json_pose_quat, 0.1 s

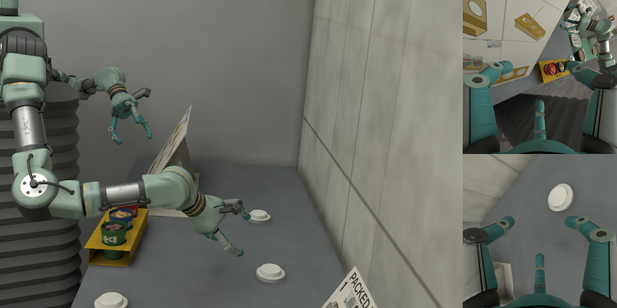R 483 -518 105, 74 16 -65, -64 -14 -76, 92, tips 0 -54 147, 47 27 147, -47 27 147. L 385 22 228, 13 -81 -57, -4 -58 81, 98, tips 0 57 147, 49 -28 147, -49 -28 147. Base. Camera -73 -1619 683, 42 86 -29, 91 -42 6
{"right": {"position": [0.483, -0.518, 0.105], "rotation": [0.326, -0.707, 0.571, -0.261], "gripper": 0.092, "thumb": [0.000, -0.054, 0.147], "index": [0.047, 0.027, 0.147], "middle": [-0.047, 0.027, 0.147]}, "left": {"position": [0.385, 0.022, 0.228], "rotation": [0.456, 0.887, 0.009, 0.067], "gripper": 0.098, "thumb": [0.000, 0.057, 0.147], "index": [0.049, -0.028, 0.147], "middle": [-0.049, -0.028, 0.147]}, "base": [0.000, 0.000, 0.000]}

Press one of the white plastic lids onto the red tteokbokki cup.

{"right": {"position": [0.531, -0.550, 0.091], "rotation": [0.319, -0.688, 0.591, -0.274], "gripper": 0.093, "thumb": [0.000, -0.053, 0.147], "index": [0.047, 0.027, 0.146]}, "left": {"position": [0.385, 0.022, 0.229], "rotation": [0.457, 0.887, 0.010, 0.066], "index": [0.050, -0.029, 0.147]}}
